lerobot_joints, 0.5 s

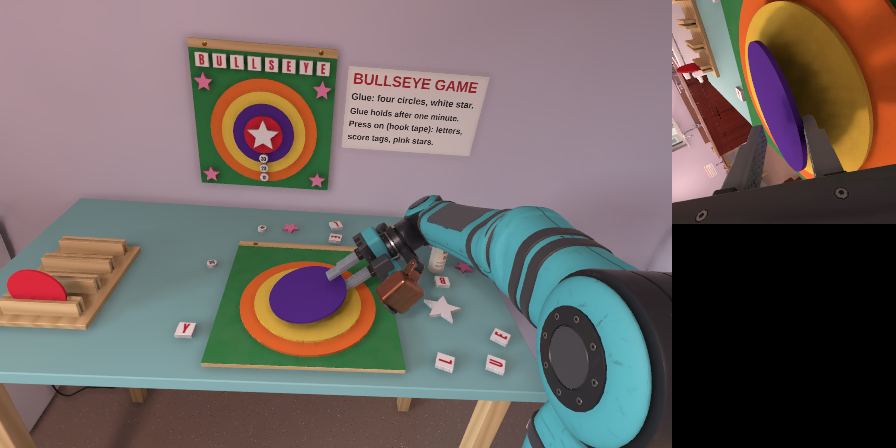R joints -16 -1 116 53 86 151, 501 310 69, -41 71 -58, 29 -50 -82, 36. Camera -145 188 600, 84 18 -52, 25 -96 8
{"j1.pos": -16.0, "j2.pos": -0.9, "j3.pos": 116.4, "j4.pos": 52.7, "j5.pos": 86.0, "j6.pos": 151.4, "grip.pos": 33}

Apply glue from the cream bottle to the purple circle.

{"j1.pos": -14.0, "j2.pos": 0.2, "j3.pos": 117.0, "j4.pos": 51.8, "j5.pos": 86.4, "j6.pos": 149.0, "grip.pos": 33}
